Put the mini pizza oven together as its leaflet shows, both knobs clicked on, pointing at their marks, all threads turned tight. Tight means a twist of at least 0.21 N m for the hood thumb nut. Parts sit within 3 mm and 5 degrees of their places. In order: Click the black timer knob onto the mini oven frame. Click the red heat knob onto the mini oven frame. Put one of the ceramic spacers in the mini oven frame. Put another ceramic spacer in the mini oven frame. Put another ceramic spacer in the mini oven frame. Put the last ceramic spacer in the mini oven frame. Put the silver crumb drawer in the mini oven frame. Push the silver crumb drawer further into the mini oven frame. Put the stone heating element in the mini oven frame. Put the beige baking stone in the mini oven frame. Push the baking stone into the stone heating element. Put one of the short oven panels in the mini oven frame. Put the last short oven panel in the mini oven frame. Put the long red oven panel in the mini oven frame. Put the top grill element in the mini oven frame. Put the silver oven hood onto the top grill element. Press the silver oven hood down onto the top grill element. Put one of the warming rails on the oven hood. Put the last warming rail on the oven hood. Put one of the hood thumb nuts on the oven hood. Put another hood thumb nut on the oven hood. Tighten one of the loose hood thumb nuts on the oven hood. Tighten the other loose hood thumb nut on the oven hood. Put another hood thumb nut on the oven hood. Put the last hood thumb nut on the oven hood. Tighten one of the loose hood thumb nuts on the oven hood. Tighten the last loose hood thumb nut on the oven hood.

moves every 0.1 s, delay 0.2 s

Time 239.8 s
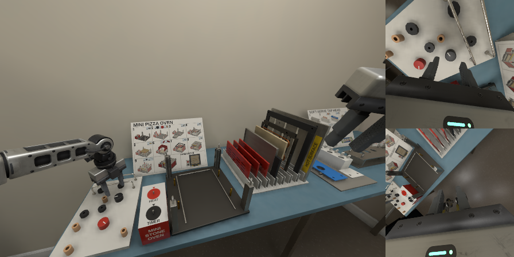C523 R580534309499594534593514466030e626513244 L422613353500600500551500586050e394541289 E502523

R546515515508507501500
R534510512506505501500
R521506508503503500500
R509503504 L500500500
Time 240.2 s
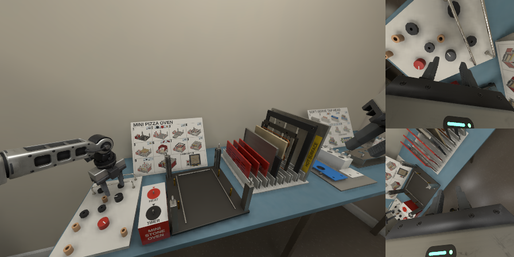C523 R599541316501590544589519459030e631526237 L422612353500600500551500586050e393541289 E502523

hold
hold
hold
L500502500500496500500
L501505500500491500500
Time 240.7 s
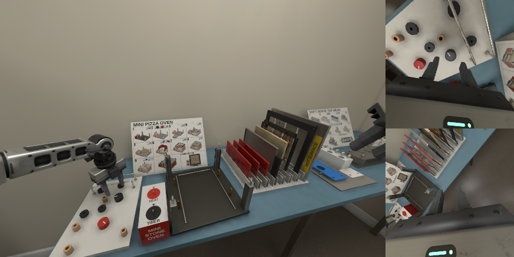C523 R601541317502590545589519458030e631527237 L422612353500600500551500586050e394541289 E502523

L501508501500486500500
L501511501500483500500
L501517501500486500500
L501522500501493500500
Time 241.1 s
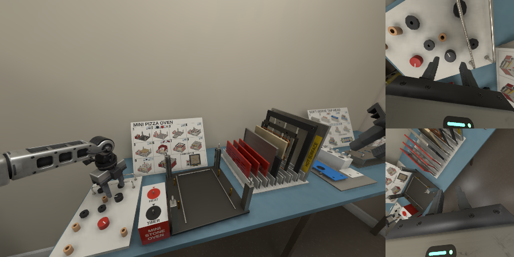C523 R601541316502589545589519458030e631527237 L423616353500600500533500594050e394542289 E502523

L500522500501497500500
L500518501
L500512501
L500507500500501500460
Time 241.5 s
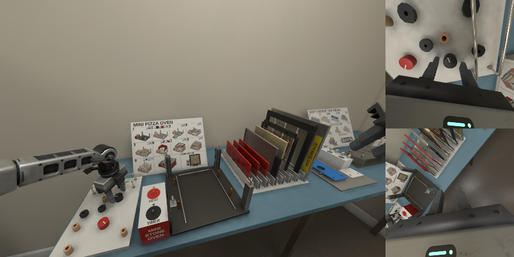C523 R601541317502589545589519458030e631527237 L423624353500600500526500597050e396546290 E502523

L500503499500500500460
L500501500500500500460
L500500500500500500490
L500500500500500500490
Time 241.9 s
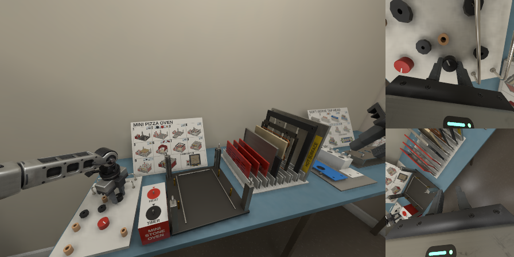C523 R601541317502589545589519458030e631527237 L423626354500600500527500596033e396547291 E502523

L500500500500500500490
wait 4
L500494500
L500486500
L502475499500503500500
L507467496500507500500
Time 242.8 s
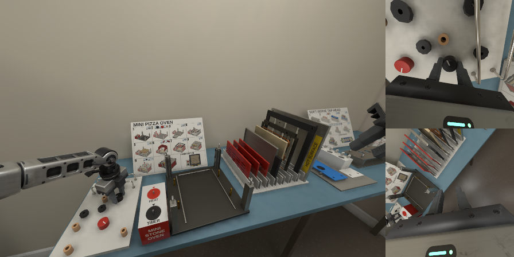C523 R601541316502590545589519458030e631527237 L423625353500600500527500596033e396546290 E502523

L516462490500517500500e494481496
L525462484499529500500
L532464480499537500500
L536466479499541500500
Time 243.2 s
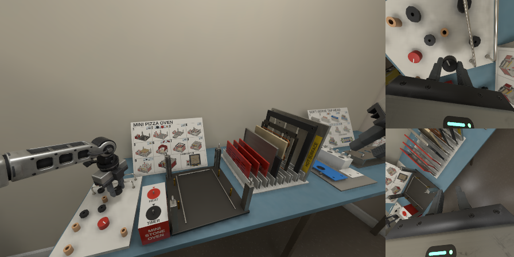C523 R601541317502590545589519458030e631527237 L428610350500600501544499590033e393539288 E502523

L538471477500542500500
L539477476500542500500
L541486474499541500500
L544493473499541500500e513493512
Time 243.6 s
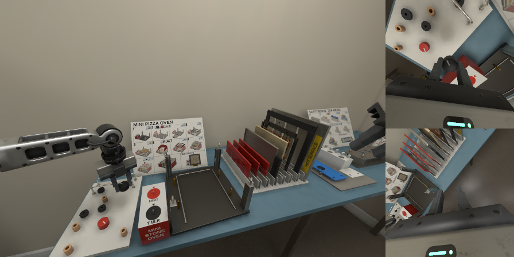C523 R601541317502590545589519458030e631527237 L443596341500600501588499548033e393534288 E502523

L545499473500541500500
L544502474500539500500
L535507479499531500500
L524510486499521499500
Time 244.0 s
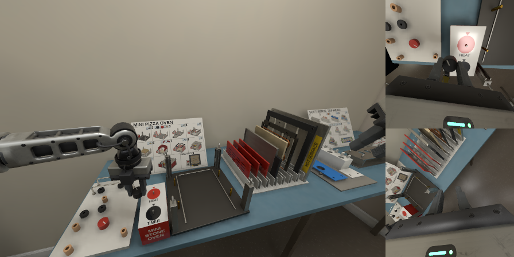C523 R601541317502589545589519458030e631527237 L462594329500600501599500488033e400533294 E502523

L512511493500510499500
L504509497500503500500
L500505499
hold
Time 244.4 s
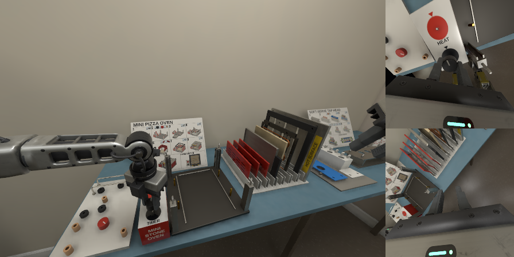C523 R601541317502590545589519458030e631527237 L471598323500600500593500463033e404535297 E502523

hold
hold
L500502501
L500503502500499499500
L500504501
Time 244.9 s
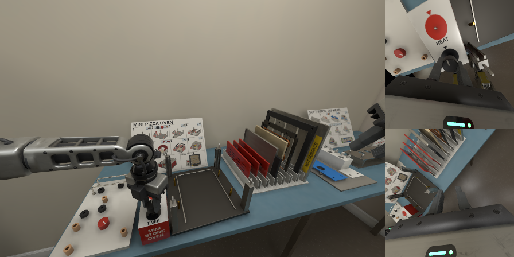C523 R601541317502589545589519458030e631527237 L471599324500600500593500463033e404535297 E502523

L500505500
L500506500
L500506500
L500505500
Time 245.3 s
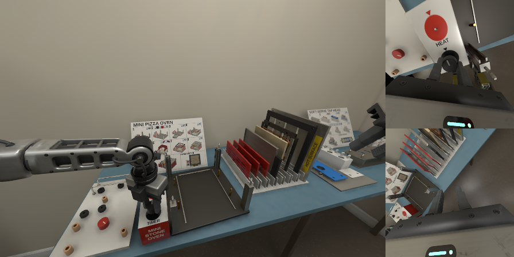C523 R601541317502589545589519458030e631527237 L471601324501600500593499463033e403536297 E502523

L500505500
L500506501
L500506501
L500506500
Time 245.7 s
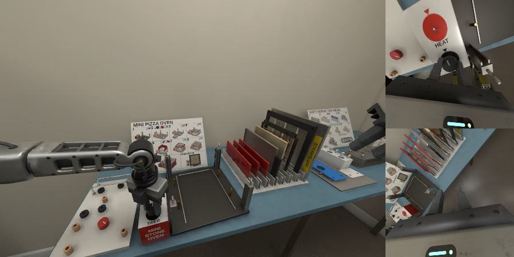C523 R601541317502589545589519458030e631527237 L471604324501600500593499463033e404537297 E502523

L500506500
L500507500
L500509500
L500511500
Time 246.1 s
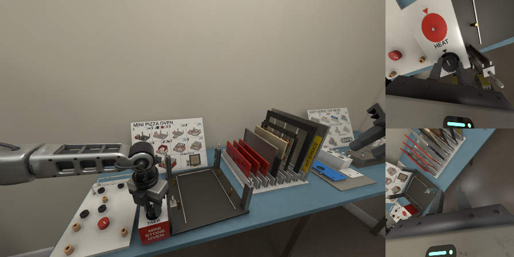C523 R601541317502589545589519458030e631527237 L471605324501600500593499463033e404538298 E502523

L500512500
L500511501
hold
L499508500
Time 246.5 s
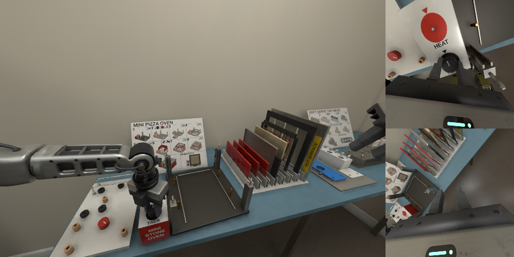C523 R601542317502589545589519458030e631527237 L471606324501600500593499464033e404538298 E502523

L499506500
L499504500
R500500501 L499503500
L500501500
L500500500500500501511
hold
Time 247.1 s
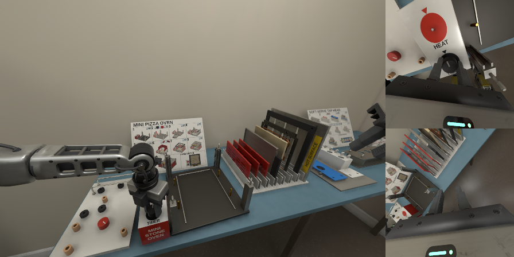C523 R601541317502589545589519458030e631527237 L471606324501600500593499464033e404538297 E502523

hold
hold
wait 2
L500495500
L499488500
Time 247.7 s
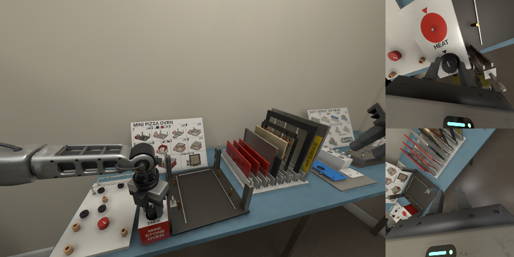C523 R601541316502589545589519458030e631527237 L471606324500600500593500464044e404538297 E502523

L495481500
L489478501500499500507e490486492
L477482502
L465490502499498500500
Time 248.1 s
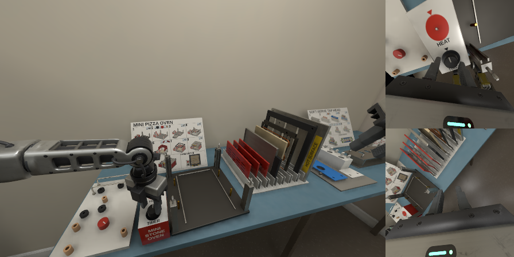C523 R601541316502590545589519458030e631527237 L468598324500600501593500464051e402534296 E502523

L455496502499497500500
L450501503500497500500
L450509503500497500500
L451516503500497500500
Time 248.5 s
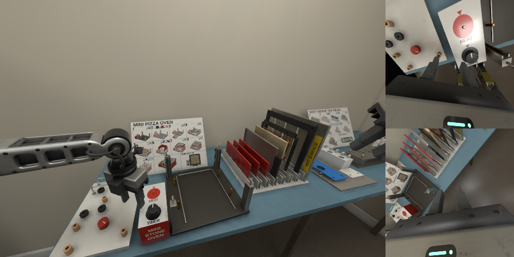C523 R602541316502589545589519458030e631527237 L451596325501600500595499467051e390534285 E502523

L454521503500497501500
L458525503500497501500
L465526503
L473524501500498500500
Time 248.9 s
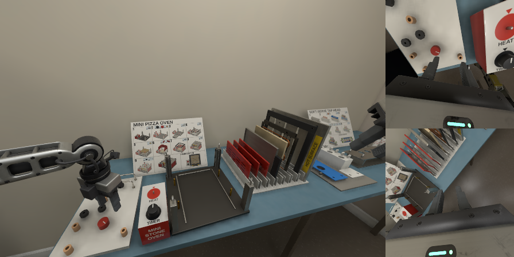C523 R601541316502589545589519458030e631527237 L431604327501600500596499472051e382538274 E502523

L484518501
L493512500
L499506500500500501500e501497503
Le501497502
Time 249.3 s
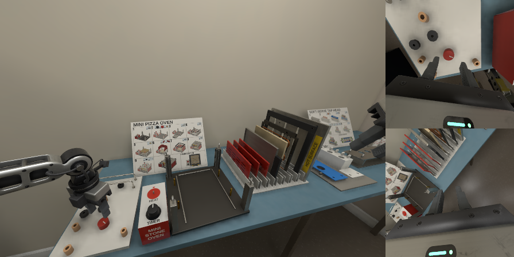C523 R602541316502589545589519458030e631527237 L423612327501600500596499473051e381541271 E502523

hold
hold
L499504500
L499511500
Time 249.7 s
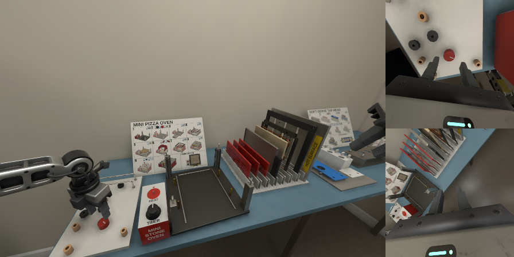C523 R601541316502590545589519458030e631527237 L423613327500600500596500473051e381540271 E502523

L499519499
L499524499
L500524499
L500519500
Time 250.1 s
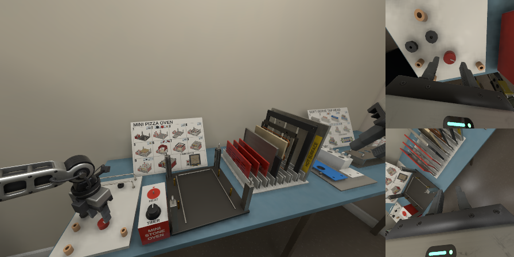C523 R601541316502589545589519458030e631527237 L423620327500600500596500473051e381542272 E502523

L500512501
L500507500
hold
hold
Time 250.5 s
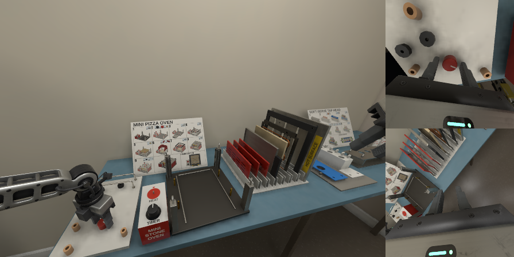C523 R601541316502589545589519458030e631527237 L423626327500600500596500473051e382544273 E502523

L500500500500500500460
L500500500500500500460
L500500500500500500460
L500500500500500500490
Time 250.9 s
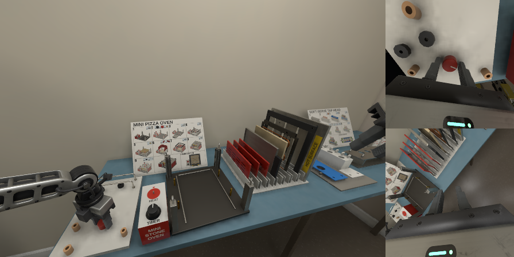C523 R601541316502589545589519458030e631527237 L423626327500600500596500473033e382544273 E502523

L500500500500500500490
L500500500500500500490
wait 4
L500494500
L500487500500499500500
L502476501500497500500
L506469502500492500500
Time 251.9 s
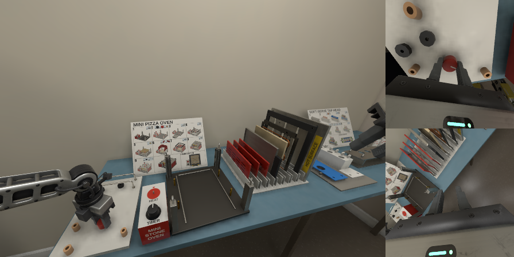C523 R601541316502590545589519458030e631527237 L422624327500600500597500474033e382543273 E502523

L513471505500480500500
L521477508500468500500e507491514
L527481510500459500500
L531483511500454499500
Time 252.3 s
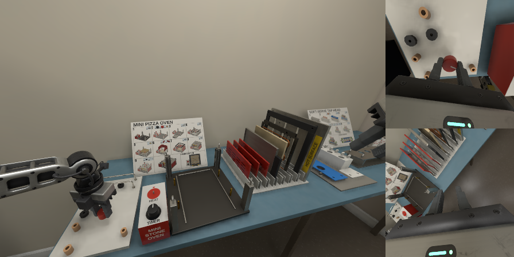C523 R601541316502589545589519458030e631527237 L428612329500600500600500502033e383540275 E502523

L533485511500451499500
L533485512500450499500
L533485512500450500500e519494523
L532486512500451500500e522491523
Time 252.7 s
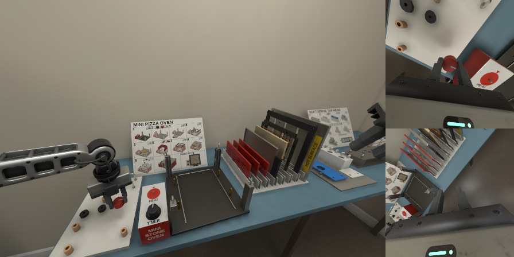C523 R601541316502590545589519458030e631527237 L442605334500600500575500567033e390538284 E502523

L532486512500451499500
L531486511500451499500
R500498500501500500500 L531485511500453500500
R500500500 L529489510500456500500
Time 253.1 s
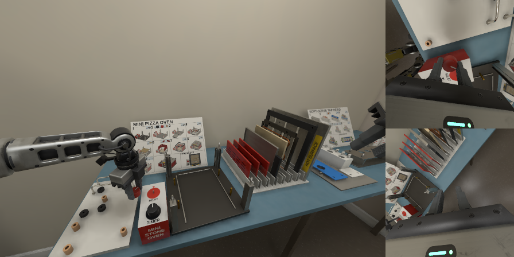C523 R602541316502590545589519458030e631526237 L456598339501600500511500599033e399534293 E502523

L523496509501465500500
L515504506501476500500
L507508502500488500500
L502508500500496499500
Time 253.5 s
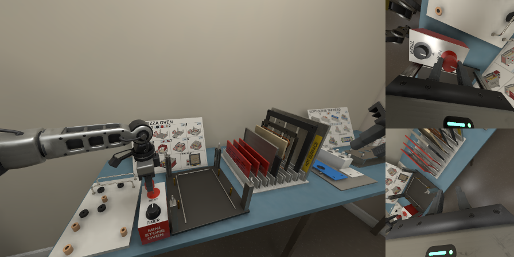C523 R602541317502589545589519458030e631527237 L465596342500600500460500592033e407534299 E502523

hold
L500502500500500500500
L500500500
hold
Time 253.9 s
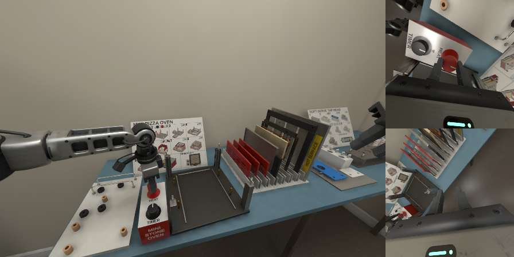C523 R602541317502589545589519458030e631527237 L466598342501600500457500590033e408535300 E502523

hold
L500501500
L501503500
L501505500
L500506500
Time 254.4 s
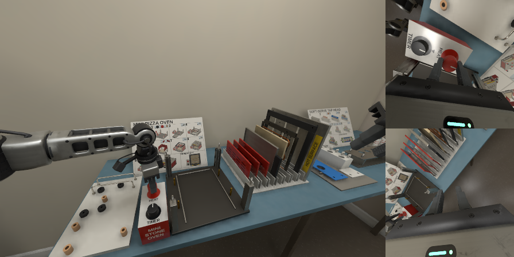C523 R602541317502589545589519458030e631527237 L466599342500600500457500590033e408535300 E502523

L500506500
L500505500
L500505500
L500505500
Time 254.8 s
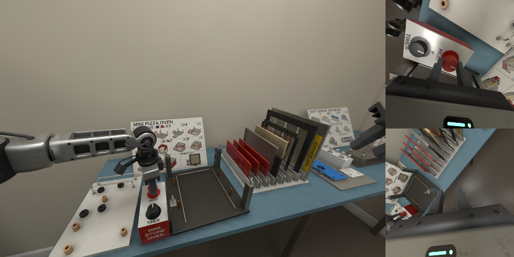C523 R602541317502589545589519458030e631527237 L466601342500600500457500590033e408536300 E502523

L500505500
L500505500500500501500
L500506500
L500506500
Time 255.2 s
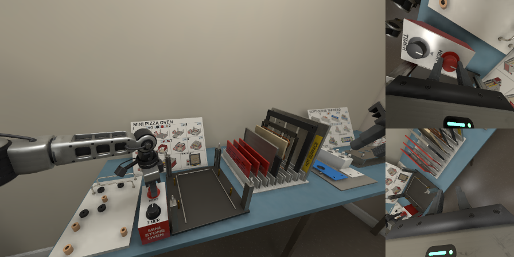C523 R602541317502589545589519458030e631527237 L466604342500600500457500590033e408537300 E502523

L500507500
L500509500
L500510500
L499512500
